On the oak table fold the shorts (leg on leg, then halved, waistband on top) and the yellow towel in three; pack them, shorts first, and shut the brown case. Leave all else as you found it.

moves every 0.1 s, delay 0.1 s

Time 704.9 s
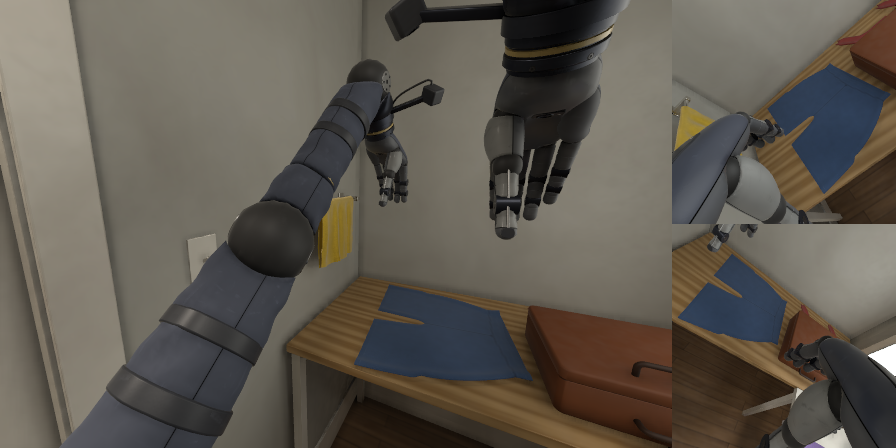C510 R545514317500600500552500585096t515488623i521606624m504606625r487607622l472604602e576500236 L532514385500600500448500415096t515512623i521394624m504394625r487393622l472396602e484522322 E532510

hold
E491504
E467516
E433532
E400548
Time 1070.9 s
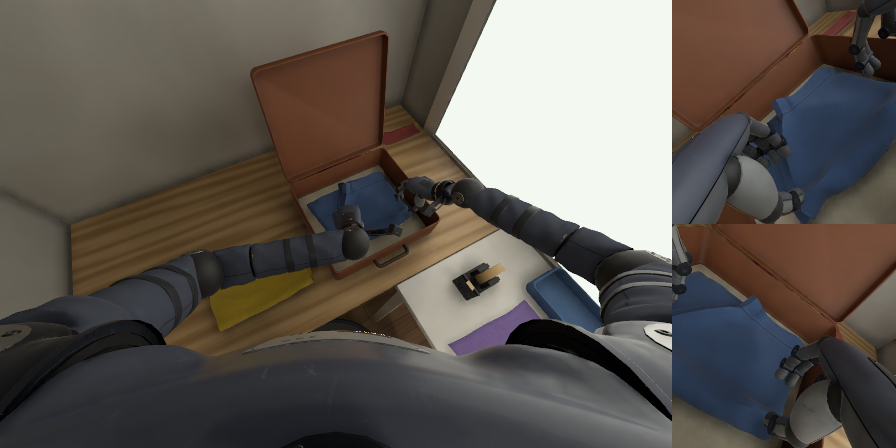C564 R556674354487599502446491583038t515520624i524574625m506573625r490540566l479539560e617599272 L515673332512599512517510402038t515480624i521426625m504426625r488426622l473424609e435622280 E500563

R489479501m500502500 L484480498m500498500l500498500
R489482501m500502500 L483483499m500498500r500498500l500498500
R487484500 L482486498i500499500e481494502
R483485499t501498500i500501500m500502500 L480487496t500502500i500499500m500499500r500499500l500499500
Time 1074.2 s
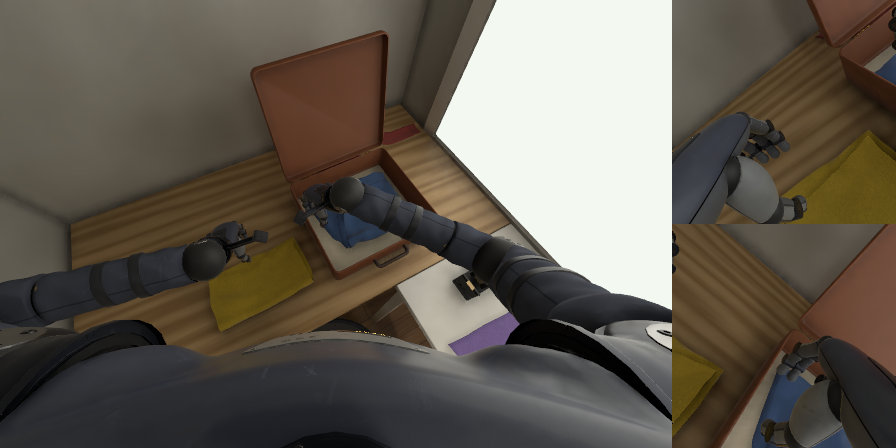C564 R484662332496600491444505582053t515513624i524581625m506581625r490540566l479539560e573618286 L437662307509600499538496408053t515487624i521419625m504419625r487419622l472416610e372586249 E500563

R468511489498501499500t500499500i500501500m500501500 L467512489497499499500t500501500i500499500m500499500r500499500l500499500
R470513490498501499500t500499500 L469514490497498499500
R472515491498501498500t500499500i500501500 L470515490497499499500t500501500r500499500
R475518492497501498500 L473518492497499499500
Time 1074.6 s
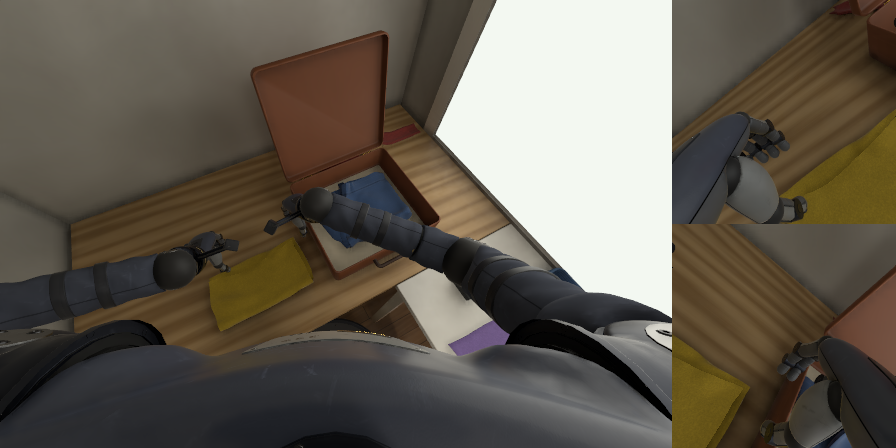C564 R471667328498599488445509583055t515512624i524582625m506582625r490540566l479539560e560620285 L423668302511599495540491409055t515488624i521418625m504418625r487418622l472415610e368577244 E500563

R477521493497501498500t500499500m500501500 L477521493497499498500t500501500i500499500m500499500r500499500
R482523495498500499500 L482523495497500498500
R486523496498500499500e484497502 L485523496498500499500
R491518498e490494507 L490518498498500500500
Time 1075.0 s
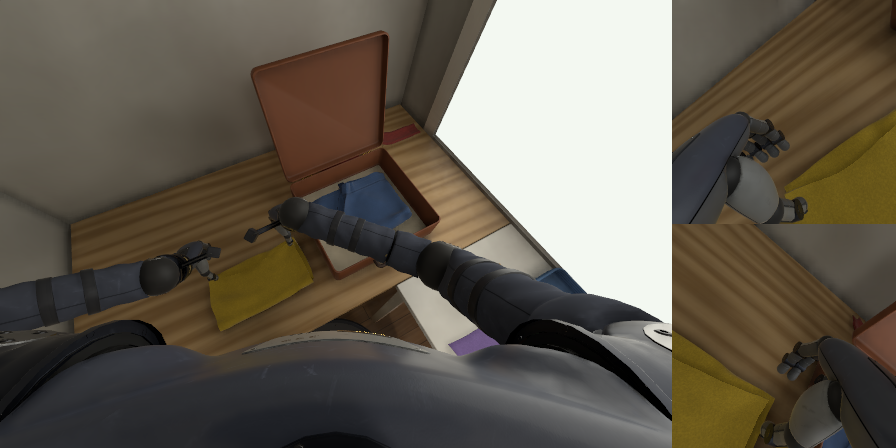C564 R462676325501599484446514583057t515511624i524582625m506583625r490540566l479539560e550620284 L414677299513599491540486409056t515489624i522418625m504417625r487417622l472415610e367576242 E500563

R494510500499500500500e494494506 L495512499
R498505500e497497503 L498505500
R500501500500500500500
hold
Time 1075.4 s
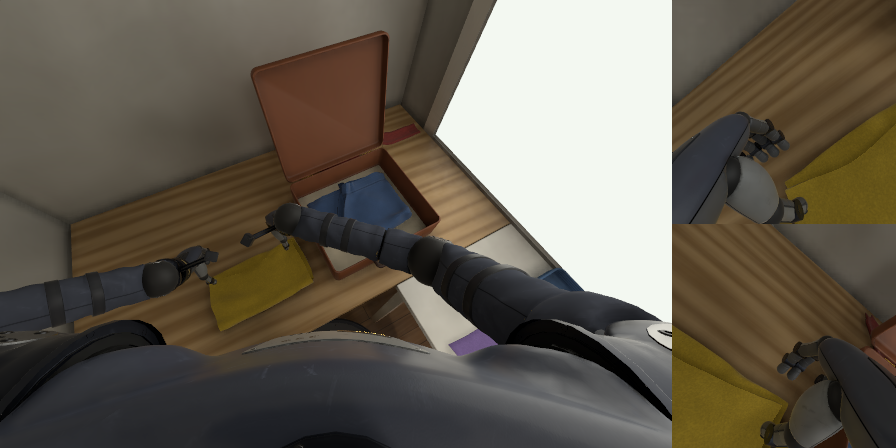C564 R459681324501598482446516583057t515511624i524582625m506583625r490540566l479539560e548618286 L412681299514598489540485410057t515489624i522417625m504417625r487417622l472415610e368577242 E500563

hold
L500500500
hold
R500501499t500501500i500499500m500499500 L500501500t500499500i499501500m500501500r500501500l500501500
R500503499 L500503500
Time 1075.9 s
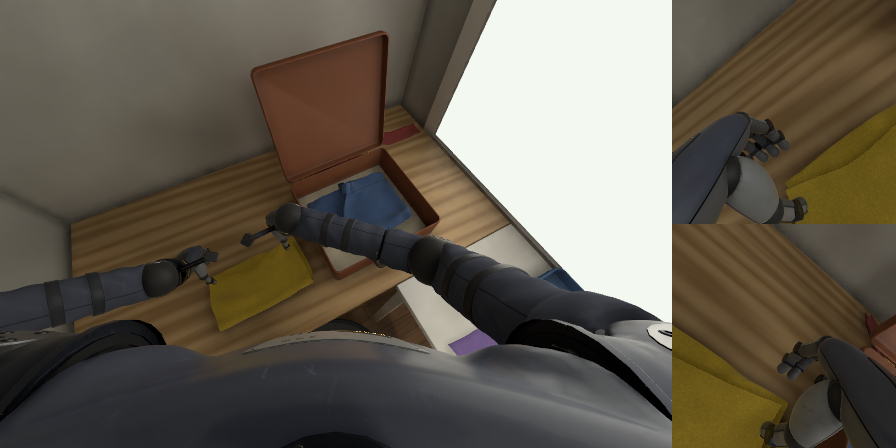C564 R460681324501598483446515583057t515511624i524582625m506583625r490540566l479539560e548618286 L412681299513599489540485410056t515489624i521418625m504417625r487417622l472415610e368578242 E500563

R500505500 L501505499i500501500
R500506500501501500500e499499502 L501506499
R499506500t500501500e500498503 L501506499501499500500r500502500l500501500
R500506501t500506500i500497501m500497500r500500499l500500499e499498502 L500505500501499501500t501494500i500503500m500502500
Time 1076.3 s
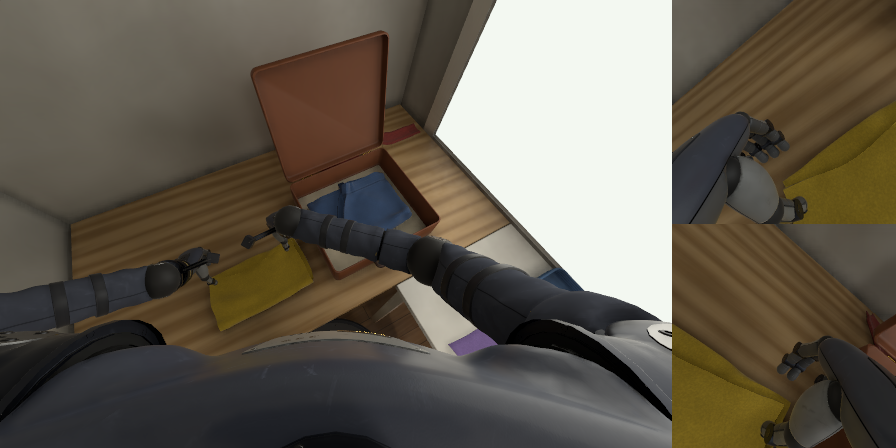C564 R459683324501599483447515583055t515512624i524581625m506582625r490540566l479539560e548618286 L412684299513599490540485410055t515488624i521418625m504418625r487418622l472416610e368579242 E500563

R500505500t500501500i500500501m500499500r500501500l500501500e499499501 L500505500t500499500i500501500m501500500r500501500
R500505500501500500500t500505500i500497500m500497500r500500499l500500499e499499501 L500505500t500494500i500503500m500502500
R500506500t500499500i500500499m500499500r500500501l500500501e499500501 L501506499t500502500i500499500m500501500
R500506500501501500500t500499500i500499500m500499500e499499500 L501505499t500498500i500501500r500501500l500501500
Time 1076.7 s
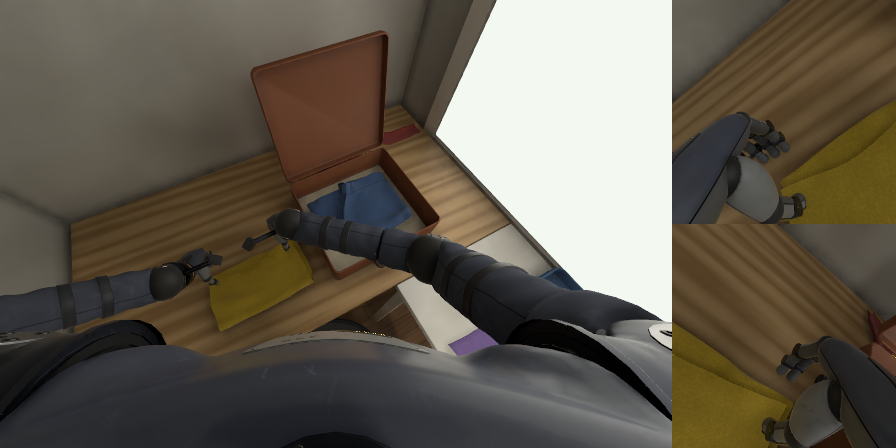C564 R459685324501599484447514584048t515516624i524579625m506579625r490540566l479539559e547617287 L412686299512599490541486410049t515484624i521421625m504420625r487419622l472417610e369581243 E500563

R500506500t500499500e498499500 L500505499500499501500t500502500m500501500
R500505500e498499501 L500505500
R500505501501501500500e499500501 L500506499t500501500m500501500r500501500
R500505501t500501500i500499500e499499501 L500506499r500502500l500502500
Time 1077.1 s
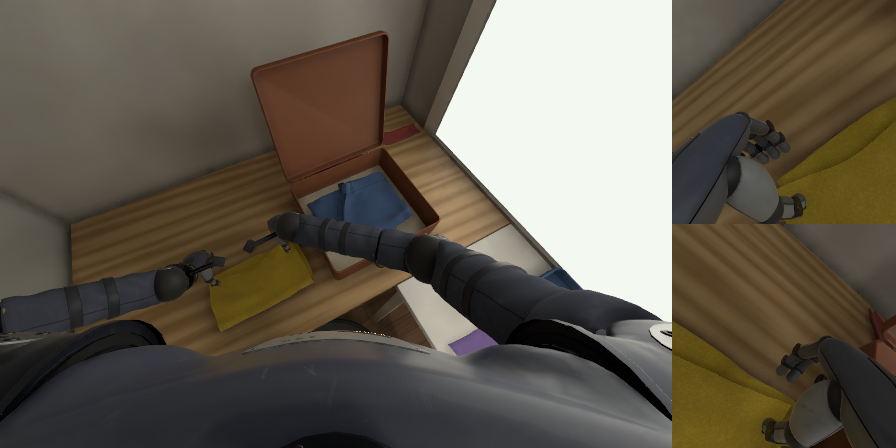C564 R459688324501599485448513584050t515515624i524579626m506579625r490540567l479539560e546617287 L412688298512599490542486410050t515485624i521421625m504420625r488420622l472418610e370583243 E500563

R500506500t500505500i500497500m500497500r500500499l500500499e498499500 L501505499501500500500t500495500i500503500m500501500
R500506500t500501500i500499500m500499500e498499500 L501505500t500499500i500501500
R500506499501500500500m500499500e498500500 L500506499501499501500t500495500i500503500m500502500
R500505500501501500500e498499500 L500506499t500501500i500499500m500501500
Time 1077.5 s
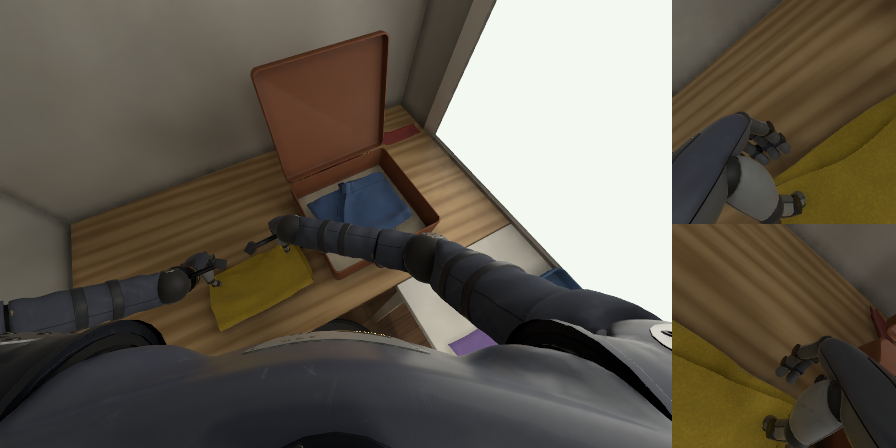C564 R459691325501599486448513585046t515517624i524577626m506578625r490540566l479539559e546617287 L412691298511599491542487410045t515483624i521423625m504422625r488422622l472420610e371585243 E500563

R500505500e498499501 L500505500i500499500
R500505500l500500501e498498503 L500504500i500499500
R500504500e499498503 L500504500
R500504500 L500504500
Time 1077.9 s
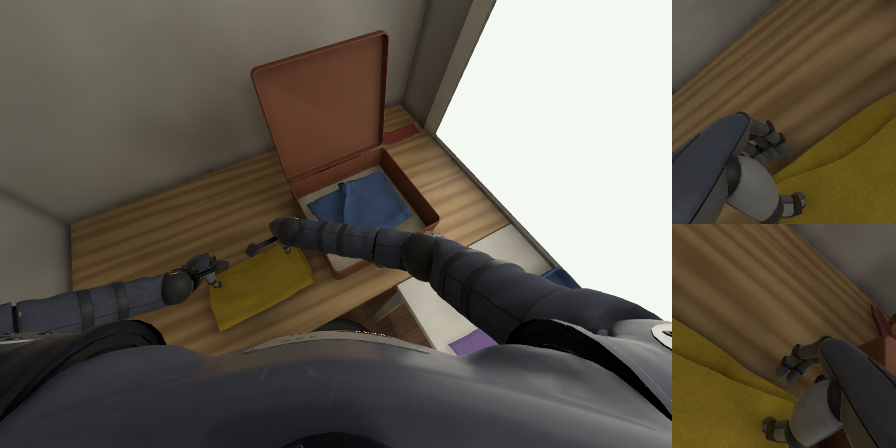C564 R459693325501599486449512585047t515516624i524578626m506578625r490540566l478539560e545616288 L412693298511599492543488410046t515484624i521422625m504422625r488422622l472420610e371587243 E500563

R500504500 L501504500
R500504500 L501504500
R501504500 L500504500
R501504500 L500504500
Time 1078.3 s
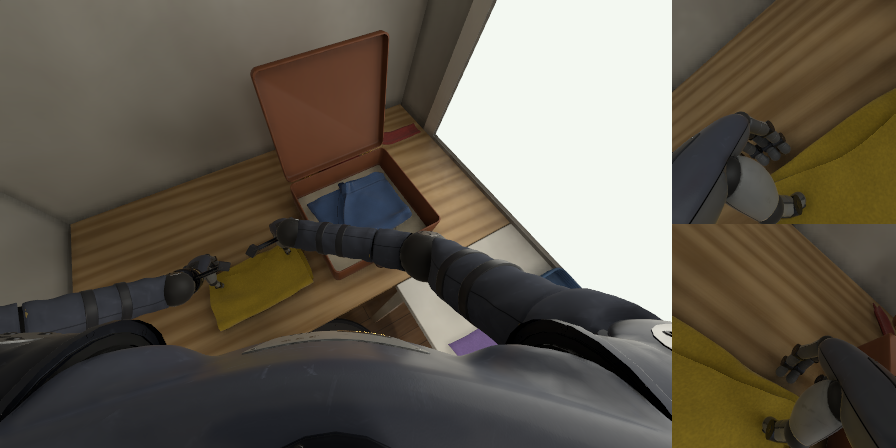C564 R459694325501599486449512585047t515516624i524578626m506578625r490540566l478539560e544616287 L412694298511599492543488410046t515484624i521422625m504422625r488422622l472420610e372588243 E500563

R500504500 L500504500
R500504500 L500504500
R500504499 L500504500
R500504499 L501504499
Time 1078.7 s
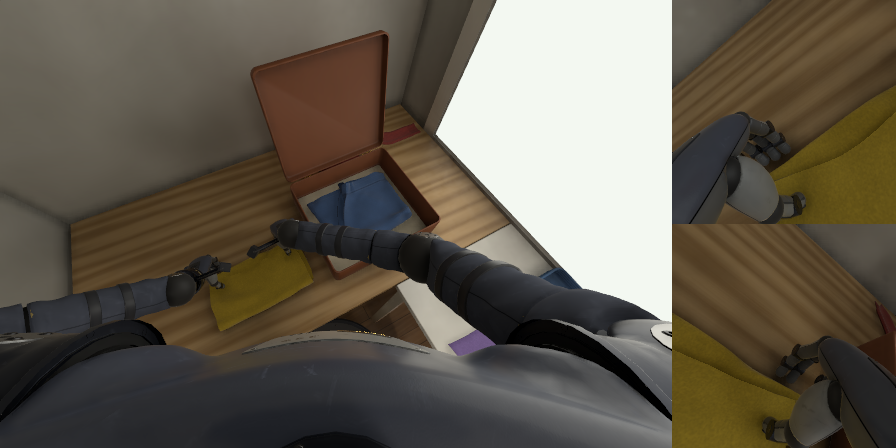C564 R459696325501599486449512585047t515516624i524578626m506578625r490540566l478539560e543617287 L412696298511599492543488410046t515484624i521422625m504422625r488422622l472420610e373589243 E500563

R500504500 L500503499e501501504
L500502500
Lt501501500
Rt501500500
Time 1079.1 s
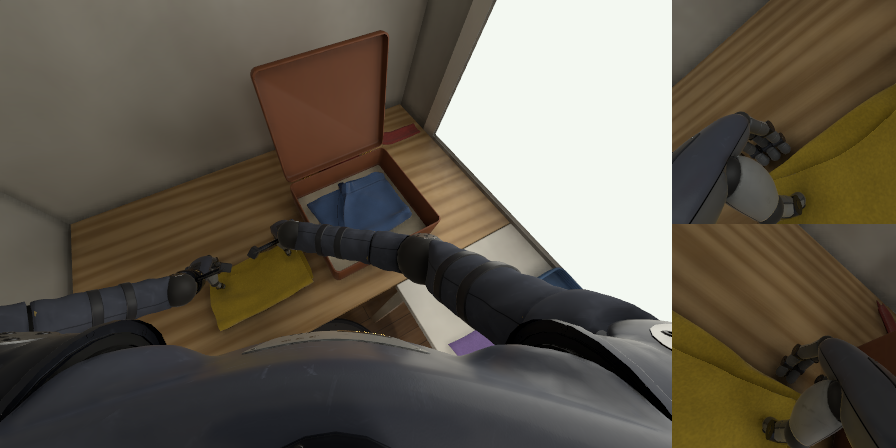C564 R459697325501599486449512585047t515516624i524578626m506578625r490540566l478539560e543617286 L412697298511599492542488410047t515484624i521422625m504422625r488422622l472420610e373589244 E500563

Lt501501500
R501501499501500500500t501501500i500499500m500499500 L500502499t501499500i500501500m500501500r500501500l501501500
R501502499502500501500t501502500 L500502498501500501500
R501502498t500503500i500498500m500498500 L501502497502500501500t501497500i500502500r500506500l500506500
R501502498502500501500t501511499i499494499m500495499r500500499l501500498 L501503497502500501500t501489499i500506500m500503500
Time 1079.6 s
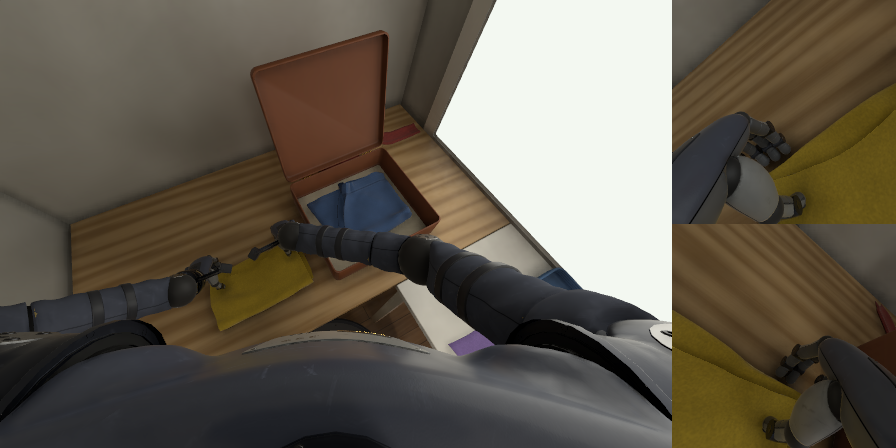C564 R459697324500599488449511585045t514517624i524577626m506577625r490540566l478539560e543617286 L412697298510599493542489410044t515483624i521423625m504423625r488424622l473422610e373590243 E500563

R502503498t502520496i499490498m500491497r500500497l501500497 L501503498t501480496i500511498m500505499r500505500
Rt503530492i499485497m499486496 L501503498t503470491i499516496m500509498r500503500l500503500
R502503500t500499501i501501501m500501501r500500502l500500501 Lt502474493m500508498r500504500l500504500
R501503500499500500500t500501501i500498500m500498501r500501501l500500501 L500503500500500500500t501486496m500506499r500505500l500505500
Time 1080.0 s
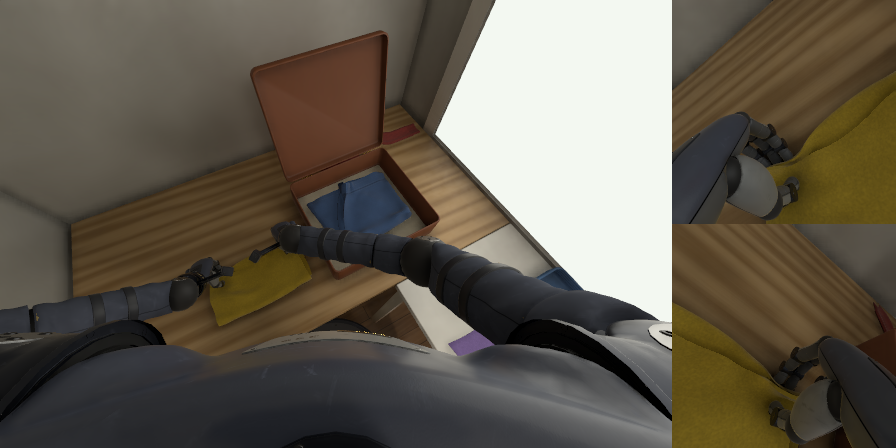C563 R459697324499599489449509585015t516536621i523566624m506567623r490540564l479539558e544618286 L413697297510599494543490410011t517460619i520436623m504431624r488430622l472428610e373590243 E500563

R502502499499500499500t500507499i499494499m500494499r500501498l500501498 L500502499499500500500t500496500i500505500m500505500r500506500l500506500
R503502498499500499500t501506499i499493499m500493499r500500497 L500501498t500500501i500503500m500503500r500505500
R503502498499500499500t500505499i500495499m500495499r500500497 L501502497499500499500t499501501i500503500m500503500r500504500l501504500
R502503498t500501500i500498500m500498500r500500497l501501498 Lt499503502i500502500m500502500r500503500l501503500
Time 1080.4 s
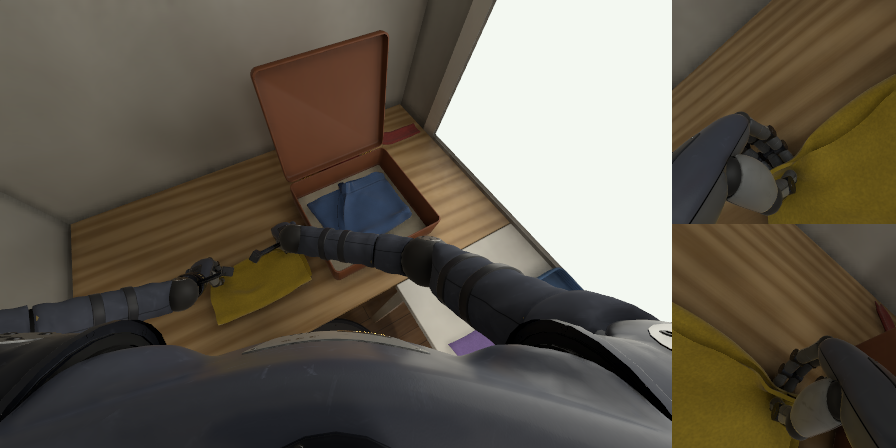C564 R460697323500599488449511585012t516537622i523563624m506564623r490540562l479540556e545618286 L413697297510599493542489410010t517460620i520436624m504434624r488436622l472434610e373590243 E500563

R502503498499500499500t499500500i500498500m500498500l501501498 L500502497498500499500t499502501i500503500m500502500
R502503498498500499500t499499501r500500497l500500498 L501502497r500502500
R502502498t500504499i500496499m500496499r500501497l500500498 L501503496498500500500t500495499i500507499m500504500r500502499l500501500
R502502498499500499500t500506499i500495499m500495499l500500498 L501502496498500500500t500493498i500507498m500505499
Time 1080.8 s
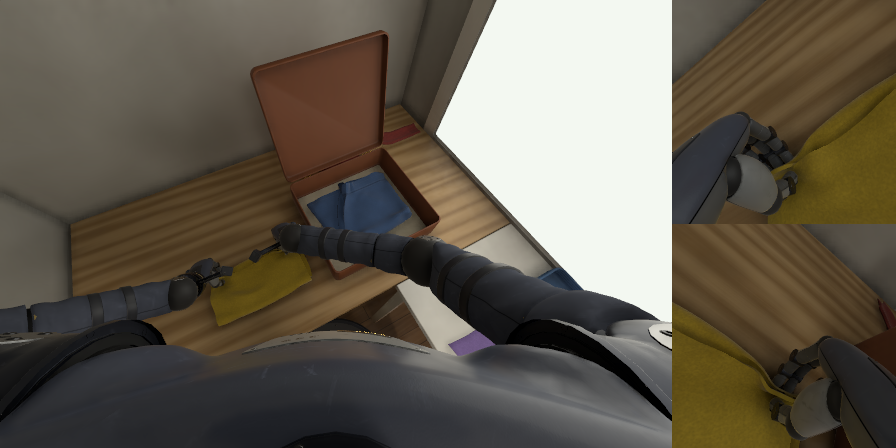C564 R460697322501599486449513585012t516536622i523563624m506563624r490541558l479541553e545618286 L413697296511599491542487410010t517461621i520437624m504435625r487438622l473436610e373590243 E500563

R503503498498500498500t501514496i499491498m500492498l500501498 L501502497498500499500t501485494i500512496m501507498r500502500l500502500
R502503498t501516494i499490497m499491497r499501499 L501503497498500499500t501484494i500512496m501507498r500502500
R502503498498501498500t502523490i498486496m499487495 L501503497498500499500t502479490i500516495m501508497r500502500
R503503498497500498500t502520491r499501499 L501502497497500499500t502478489m500509497r500502500l500502500
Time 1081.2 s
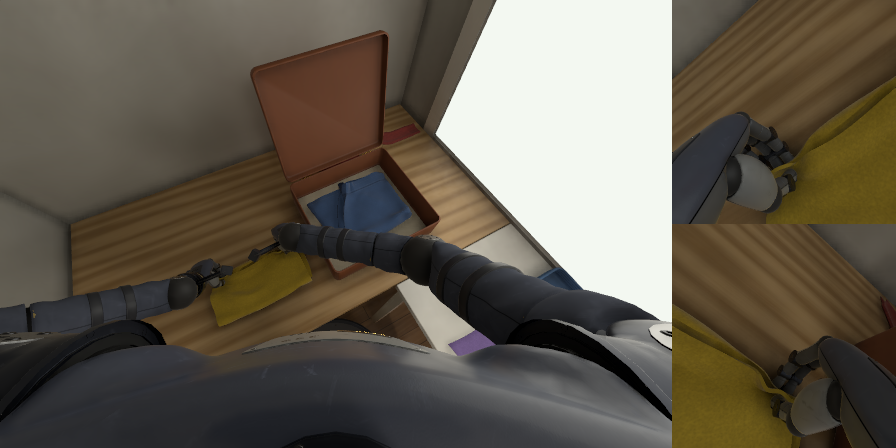C564 R460697322503599484449515585005t516540622i523560624m506559623r490542557l478542551e544617286 L413697295512599489542485411005t517458621i521439624m504437624r487440622l473438610e372589244 E500563

R503503498497500498500t503525487i498485494m500487494r500501499 L502502497497500498500t502474485i499520492m500510496r500503500
R503503498497500498500t503525488i498485494m500487495 L502503497497500498500t502474486m500510496l500502500
Rt503522490i498486495m499489496 L501503497497500499500t502476488i498518493m500509497r500503500l500502500
Rt502520491i498487495 Lt501478489i498517494
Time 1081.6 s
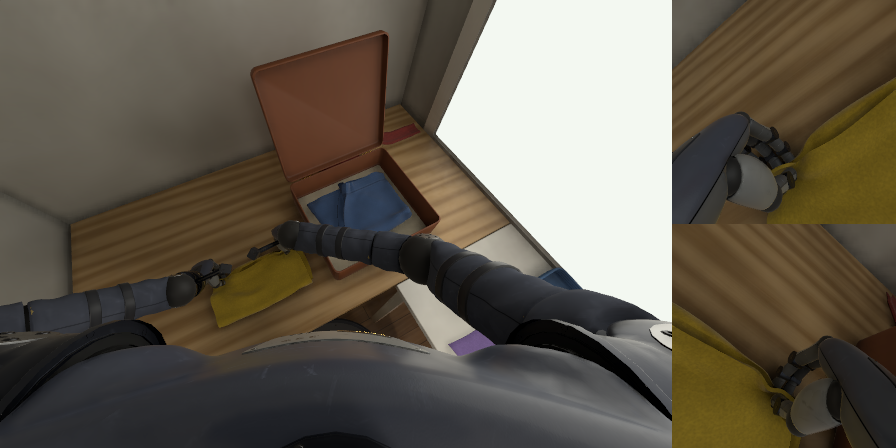C564 R461697321505598480449520584003t516540622i524559625m507558623r490543556l478542551e543617286 L414697294514598485542480411003t518457621i522439625m504439624r487442622l473441610e372588244 E500563

Rt501518493i498488496m499491497 Lt501480491i498516495l500502500
Rt501514495i498490497m500492497 Lt501483492i499515495m501508497r500502500
Rt501512496i498492498m500493498 Lt500485494i499514496m501507498
Rt500509497i499493498m499494498 Lt500488495i499512496m501506498l500501500
Rt501518493i498489496m499490496r500500501 Lt501479491i499517494m501509497r500502499
Rt504531484i497482492m499484492l500500501 Lt503468482i498524490m501513495l500501500
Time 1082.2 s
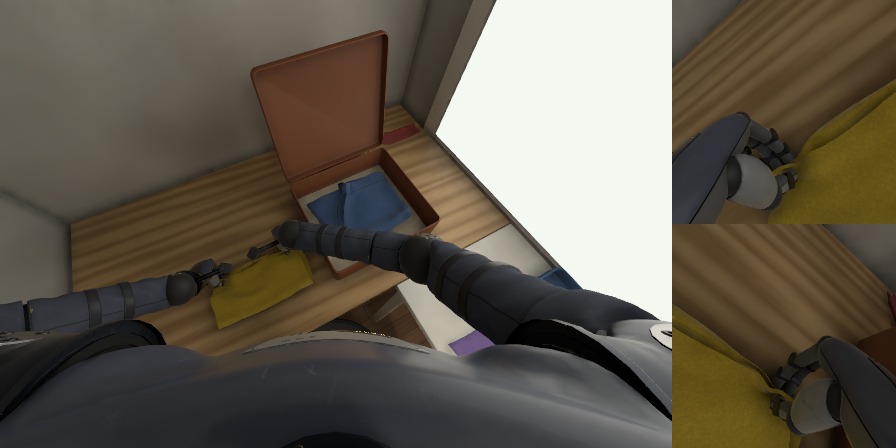C564 R461697321505598480449520584004t516539623i524559625m506558624r490543556l478542551e543617287 L414697294514598485542480411003t517458622i521440625m504440625r487444622l473443610e372588244 E500563

Rt505537479i496479490m499481490 Lt503467480m501513494
Ri496479490r500500499l500500499 Lt503467480i496524489m500513494r500502500l500502500
Rl500500499 Lt502466480i492522490m500513494
Rt505537478i493480491m499480489r500501499 Lr500502500
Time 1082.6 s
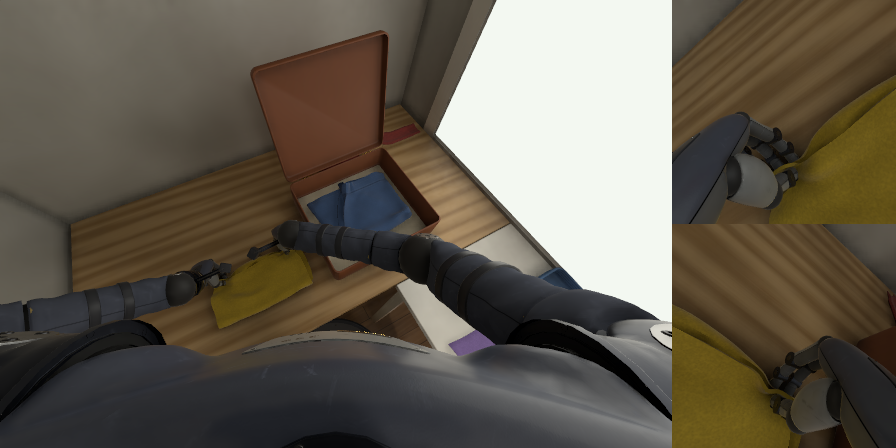C564 R461697321505598480449520584001t516540623i529554624m505558625r490542556l478542551e543617287 L414697294514598485542480411001t517457622i521440625m504441625r487446622l472445610e372588244 E500563

Ri491483492m499479488 Lt504466480i498525489m501513494l500501500
Rt505538478i492481492
Ri495479491 Lm501514494r500502500
Lt504466479i497526488l500501500
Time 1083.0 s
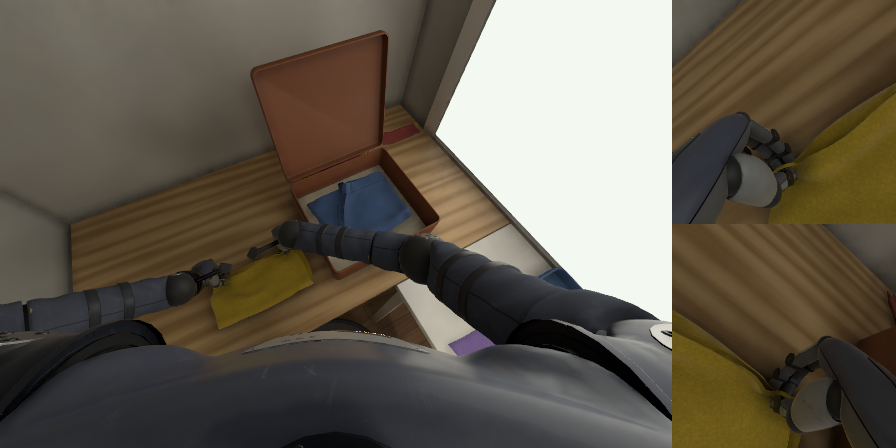C564 R461697321505598480449520584001t517540623i527554625m508557625r490543556l478542551e543617287 L414697294514598485542480411001t517457622i523440626m504441626r487447622l472446610e372588244 E500563

Rt505539477m497478489
Ri493480490 L501503499m500514493
R502502500i494479490 L500502499
R502500500t506540477m499479488 L500500499
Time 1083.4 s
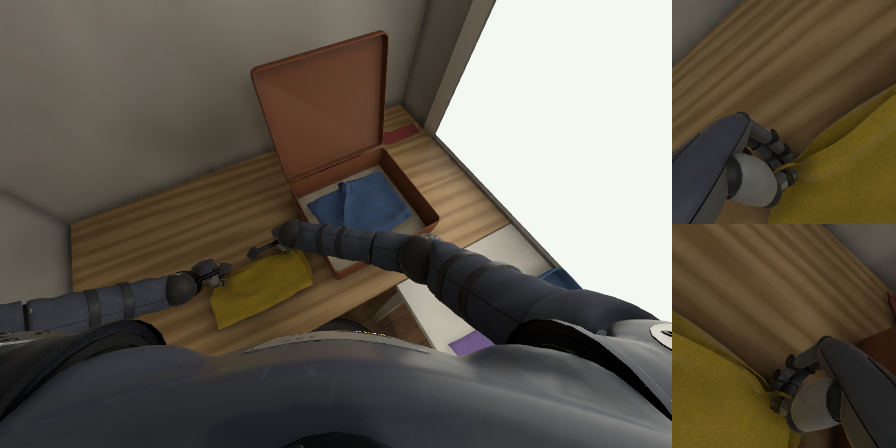C564 R461697321505598480449520584001t515539623i525555625m506556625r490543556l478542551e543617287 L414697294514598485542480411001t517457622i522440626m503442626r487448622l472447610e372588244 E500563

R503497500t506540476 L500497499
R503494500i496478489m499479488 L500494498i498527488
R502491500t507540476i497477489 L500491498
R502490499 L500489498r501501500l500501500
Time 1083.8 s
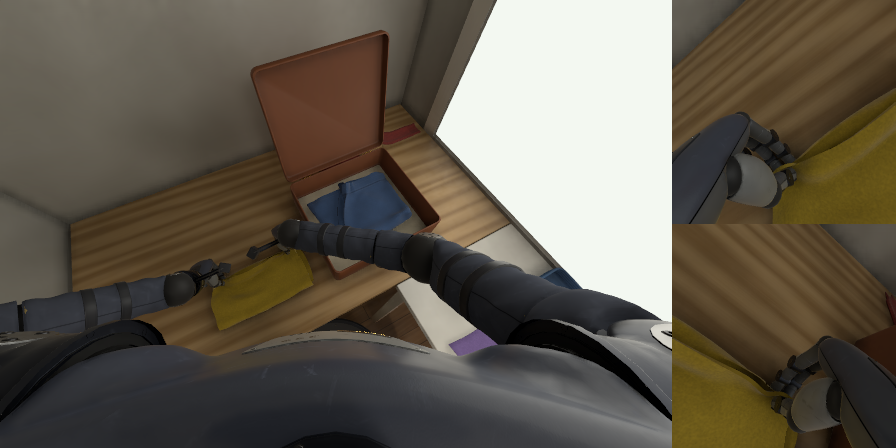C564 R462694320505598480449520584001t515539624i524555625m506556625r490543556l478542551e545617287 L414694293514598484542480411000t516457622i521440626m503443626r487448622l472447610e371586243 E500563

R501489498t506541476 L501489499t505465479
R501489498e504496505 L501489499
R501489499 L501489498
R502489498 L501489498m502514493r500501500
